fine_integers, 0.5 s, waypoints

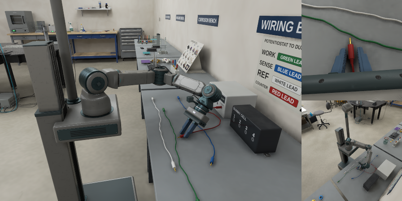R 452 -226 866, -61 -16 -78, -25 97 0, 22. Base. Camera 140 -969 1375, 19 90 -40, 98 -21 -1
45209,-22640,86574,3132,-24486,1109,2242,0,0,0

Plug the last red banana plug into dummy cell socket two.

45107,-22695,87654,3130,-24492,1130,0,-1,0,3
